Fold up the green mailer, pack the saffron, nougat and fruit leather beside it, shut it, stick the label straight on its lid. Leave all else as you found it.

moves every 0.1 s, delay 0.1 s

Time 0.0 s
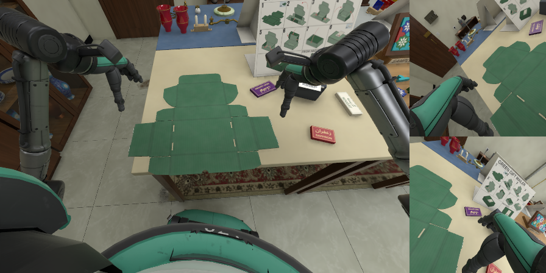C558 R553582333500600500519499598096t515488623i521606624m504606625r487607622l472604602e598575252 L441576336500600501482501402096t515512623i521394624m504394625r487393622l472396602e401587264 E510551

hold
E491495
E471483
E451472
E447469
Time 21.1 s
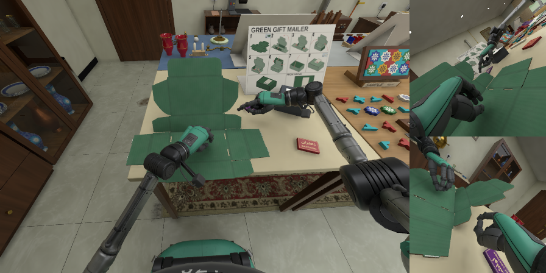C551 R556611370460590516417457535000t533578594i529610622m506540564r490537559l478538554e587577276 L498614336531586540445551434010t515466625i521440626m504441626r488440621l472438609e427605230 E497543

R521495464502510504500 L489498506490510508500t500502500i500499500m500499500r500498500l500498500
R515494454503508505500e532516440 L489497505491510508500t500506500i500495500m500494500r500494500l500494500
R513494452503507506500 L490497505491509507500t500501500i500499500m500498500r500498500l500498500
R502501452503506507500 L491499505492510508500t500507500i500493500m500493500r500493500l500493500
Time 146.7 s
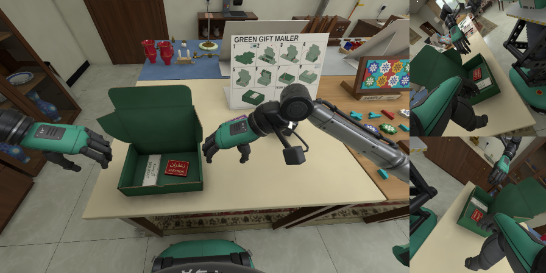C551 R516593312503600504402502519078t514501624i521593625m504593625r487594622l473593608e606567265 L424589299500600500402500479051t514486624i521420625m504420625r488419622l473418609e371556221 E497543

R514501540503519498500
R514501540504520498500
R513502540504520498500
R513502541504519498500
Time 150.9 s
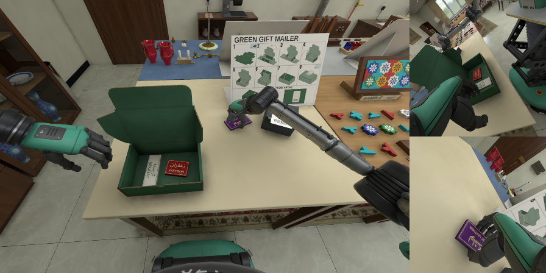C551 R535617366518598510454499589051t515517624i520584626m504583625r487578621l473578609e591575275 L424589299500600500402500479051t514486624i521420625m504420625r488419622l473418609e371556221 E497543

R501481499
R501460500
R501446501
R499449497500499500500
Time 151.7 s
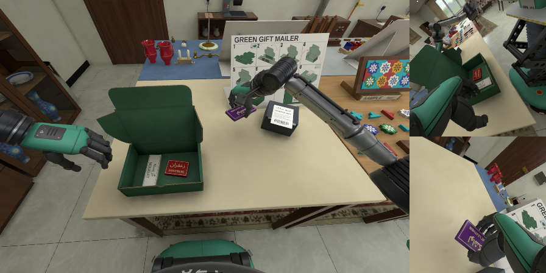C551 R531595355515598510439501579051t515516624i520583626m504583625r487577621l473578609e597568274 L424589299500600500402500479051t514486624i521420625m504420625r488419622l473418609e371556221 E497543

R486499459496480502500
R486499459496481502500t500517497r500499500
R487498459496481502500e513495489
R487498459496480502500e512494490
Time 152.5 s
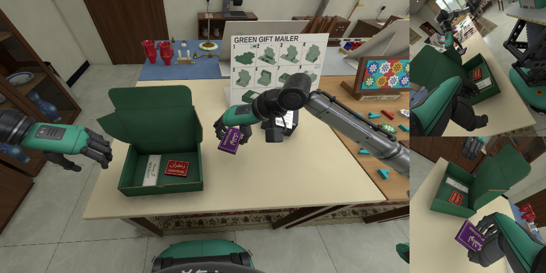C551 R518594320506600507405503532051t515517624i520583626m504583625r487577621l473578609e606566266 L424589300500600500402500479051t514486624i521420625m504420625r488419622l473418609e371556221 E497543

R486499459496481503500
R486498459496480503500
R487498460496480502500
R484499462497482502500
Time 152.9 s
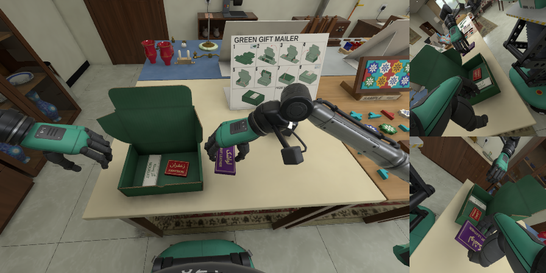C551 R511593301501600502400501500051t515517624i520583626m504583625r487577621l473578609e606567264 L424589300500600500402500479051t514486624i521420625m504420625r488419622l473418609e371556221 E497543

R473499476501492501500
R462500492506503500500
R456500500508508500500
R455499502509509500500
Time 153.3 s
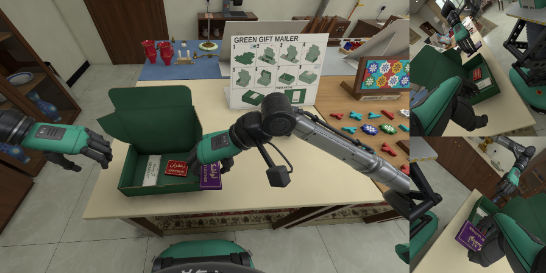C551 R495593297501599510400501503051t515517624i520583626m504583625r487577621l473578609e596573271 L424589299500600500402500479051t514486624i521420625m504420625r488419622l473418609e371555221 E497543

R455499502510509500500
R456501503509508500500
R461510516506505501500
R469520528
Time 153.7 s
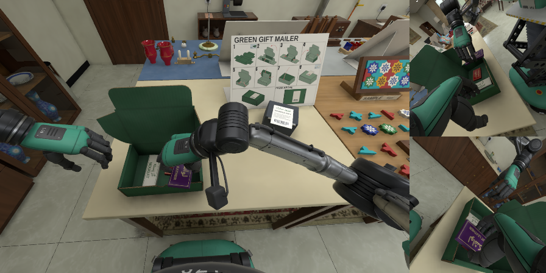C551 R478596303503598520401501512051t515517624i520583626m504583625r487577621l473578609e579578280 L424589300500600500402500479051t514486624i521420625m504420625r488419622l473418609e371555221 E497543

R483526526
R495526517
R500526512
R500525510
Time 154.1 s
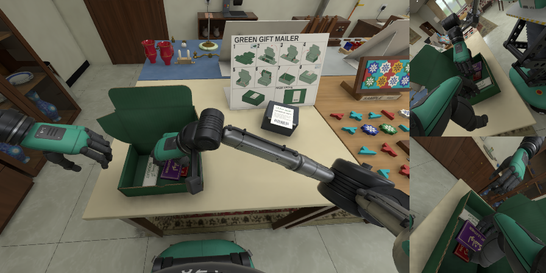C551 R475607310503598520401500512051t515517624i520583626m504583625r487577621l473578609e576581279 L424589300500600500402500479051t514486624i521420625m504420625r488419622l473418609e371556221 E497543

R500522506
R500517503
R500509500
hold
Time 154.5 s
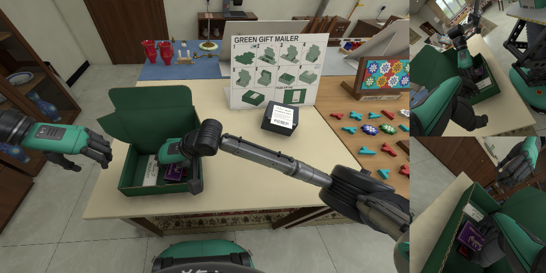C551 R475613311503598520401500512051t515517624i520583626m504583625r487577621l473578609e577583277 L424589299500600500402500479051t514486624i521420625m504420625r488419622l473418609e371556221 E497543

hold
R500500500
Rt500512498i500493499m501496499
Rt500504500i500498500m500499500r500499500
Rt500499500i500501500m500501500r500501500l500501500
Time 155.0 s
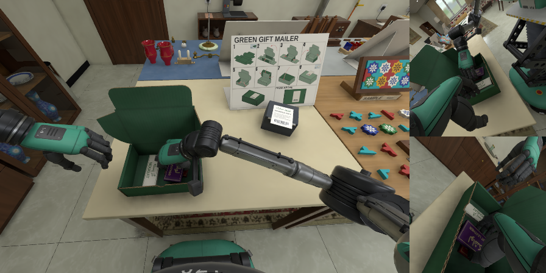C551 R475613311502598521401500512052t515516624i520583625m504583625r487577621l473578609e577583277 L424589299500600500402500479051t514486624i521420625m504420625r488419622l473418609e371556221 E497543

Rt500499500i500501500r500502500l500502500
Rr500501500l500501500
Rt500499500i500501500m500501500r500502500l500502500
Rt500496500i500504500m500504500r500505500l500504500
Rt500488500i500508500m500508500r500511500l500513499
Rt500490500i500506500m500506500l500511499
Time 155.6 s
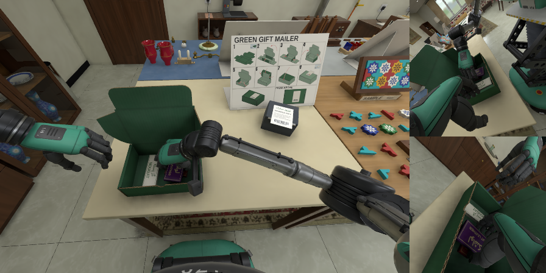C551 R475613311502598521401500512064t515510625i520589626m504588625r487584621l472586609e577583277 L424589299500600500402500479051t514486624i521420625m504420625r488419622l473418609e371556221 E497543

Rt500494500i500502500m500501500
Ri500498500
Rm500499500
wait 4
R500483499i501500500
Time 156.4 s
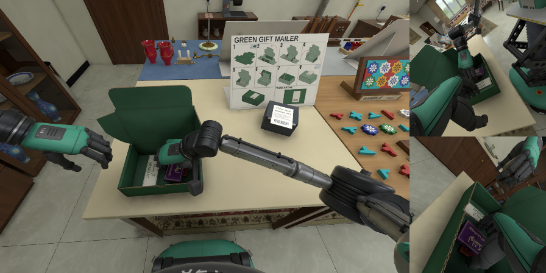C551 R475613311502598521401500512071t515503625i520590626m504590625r487590621l473592608e577583277 L424589299500600500402500479051t514486624i521420625m504420625r488419622l473418609e371556221 E497543

R501467496
R503465486
R506472477
R507476472
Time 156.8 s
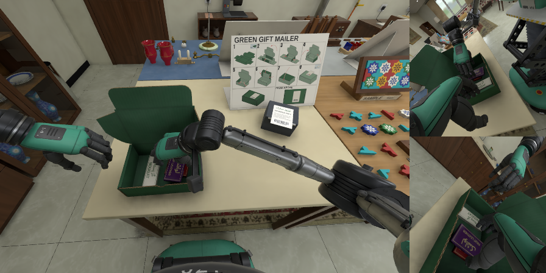C551 R476600305502598521401500512071t515504625i521589626m504590625r487590621l473592608e577580279 L424589299500600500402500479051t514486624i521420625m504420625r488419622l473418609e371556221 E497543

R510477474
R525484484496497500500
R541493494492494500500
R550497499490493500500
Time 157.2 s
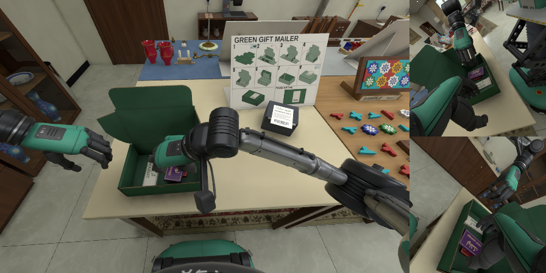C551 R484594298501598518400500509071t515504625i521590626m504590625r487590621l473592608e587577276 L424589300500600500402500479051t514486624i521420625m504420625r488419622l473418609e372556221 E497543

R551497500490493500500
R550498500490493500500
R549497502491494500500
R544496513494499499500
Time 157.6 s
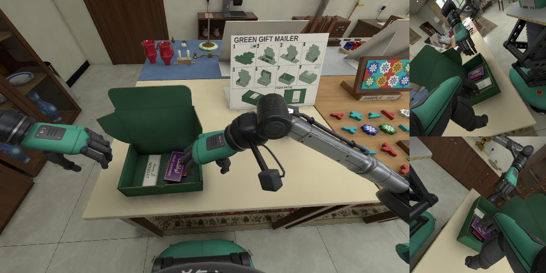C551 R505593297500600504400500499071t515504625i521590626m504590625r487590621l473592608e604569265 L424589300500600500402500479051t514486624i521420625m504420625r488419622l473418609e371556221 E497543

R538494525497505499500
R535493531499508500500
R534492531499508500500
R534493531500508500500
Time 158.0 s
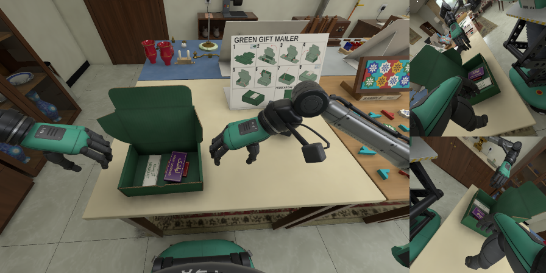C551 R523589308500600500400500507071t515504625i521590626m504590625r487590621l473592608e612562260 L424589299500600500402500479051t514486624i521420625m504420625r488419622l473418609e371556221 E497543

R532493529500507499500
R521496518500505499500
hold
hold
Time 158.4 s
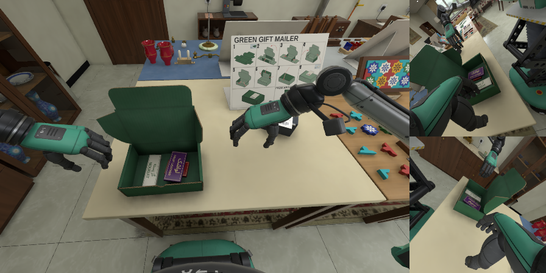C551 R532588316500600500401500514071t515504625i521590626m504590625r487590621l473592608e614559258 L423589299500600500402500479051t514486624i521420625m504420625r488419622l473418609e371556221 E497543

hold
B498501500
B491506501
B481513503
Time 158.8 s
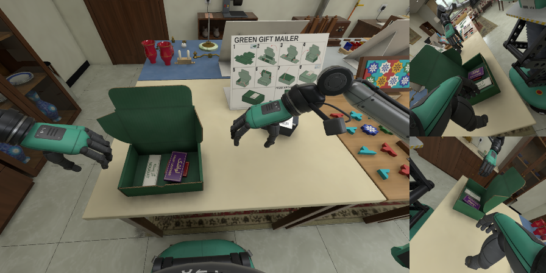C551 R532588316500600500401500514071t515504625i521590626m504590625r487590621l473592608e613559257 L423589299500600500402500479051t514486624i521420625m504420625r488419622l473418609e370555219 E497543

B472519504
B466524505
B462526506
B460527506
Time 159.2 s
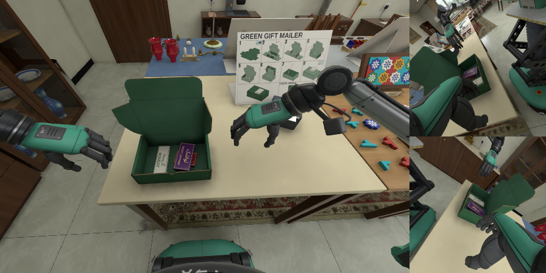C551 R532587316500600500401500514071t515504625i521590626m504590625r487590621l473592608e614559258 L424589300500600500402500479051t514486624i521420625m504420625r488419622l473418609e372556221 E497543

B462526506
B466523505
B473518504
B481513503
